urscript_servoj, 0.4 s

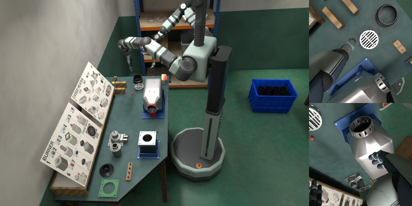R joints 129 33 35 115 0 -18 153, 489 -30 1087, 62 73 -31, -64 23 -73, 81, tips 13 -31 89, 18 110 90, 4 111 91, -11 111 88. L joints 117 -8 22 52 9 -78 43, 536 4 1082, -71 -44 -55, -46 -31 83, 22, tips 47 -87 62, 22 -119 84, 4 -126 89, -15 -122 82. Torso joints 820. Base. Camera -322 1287 2060, 37 -63 -68, -89 -44 -7
servoj([2.2517, 0.5681, 0.6145, 2.0070, 0.0051, -0.3093, 2.6743]) # right
rq_move(0) # right
set_thumb([0.013, -0.031, 0.089]) # right
set_index([0.018, 0.110, 0.090]) # right
set_middle([0.004, 0.111, 0.091]) # right
set_ring([-0.011, 0.111, 0.088]) # right
servoj([2.0345, -0.1335, 0.3895, 0.9129, 0.1549, -1.3589, 0.7519]) # left
rq_move(184) # left
set_thumb([0.047, -0.087, 0.062]) # left
set_index([0.022, -0.119, 0.084]) # left
set_middle([0.004, -0.126, 0.089]) # left
set_ring([-0.015, -0.122, 0.082]) # left
set_torso([0.820])
set_base([0.000, 0.000, 0.0000])

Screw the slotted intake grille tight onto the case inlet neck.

servoj([2.2565, 0.5651, 0.6176, 2.0162, 0.0079, -0.3006, 2.6789]) # right
set_index([0.018, 0.110, 0.089]) # right
set_ring([-0.011, 0.112, 0.088]) # right
servoj([2.0474, -0.1250, 0.3927, 0.9371, 0.1553, -1.3471, 0.7495]) # left
set_index([0.023, -0.121, 0.081]) # left
set_middle([0.004, -0.129, 0.085]) # left
set_base([0.069, -0.074, 0.0652])
